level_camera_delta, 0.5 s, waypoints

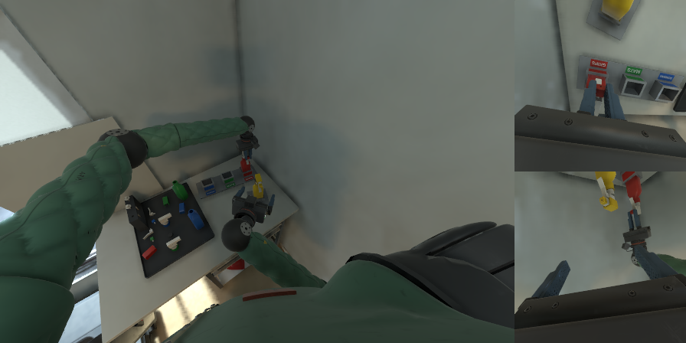R 2 553 370, 28 36 89, -95 0 30, 110. L -52 686 712, 1 100 -4, -92 0 -40, 15. Base. Camera 901, 0 75 66, 100 0 0

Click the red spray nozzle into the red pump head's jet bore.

R500500501500500500500 L498500505501500500494 B500500500
